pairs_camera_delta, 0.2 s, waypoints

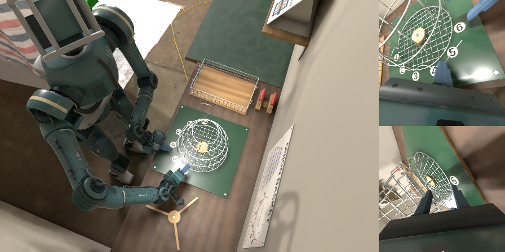R -25 201 1258, 44 -33 84, -57 62 54, 48. L -95 109 1326, 67 37 64, -62 76 20, 0. Base. Camera 1297, 3 -42 -91

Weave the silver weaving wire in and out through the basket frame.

R: position x=+8 y=+3 z=+1 rotation rx=+0.0 ry=-1.4 rz=-5.4 | L: position x=-4 y=+0 z=+0 rotation rx=-1.1 ry=-4.1 rz=-7.3 | base forward=+0 left=+0 turn_left=+0.0
